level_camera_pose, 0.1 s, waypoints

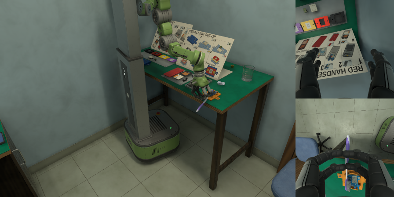R 268 745 1111, 12 98 -15, -62 20 76, 0, tips 18 -10 130, 18 3 125, -18 8 130, -18 -5 126. L 62 498 2135, 0 100 0, -42 0 91, 126, tips 18 74 147, 18 -74 147, -18 -74 147, -18 74 147. Base. Camera 1585, -4 54 84, 100 8 0
R567686528512598485438520576000t500500500i500500500m500500500r500500500 L516625784500600500458500591126t500500500i500500500m500500500r500500500 B500500500

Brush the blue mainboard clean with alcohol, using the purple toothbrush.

R569684526512598485438520576000t500500501i500506505m500503501r500494505 L516624783500600500459500591126
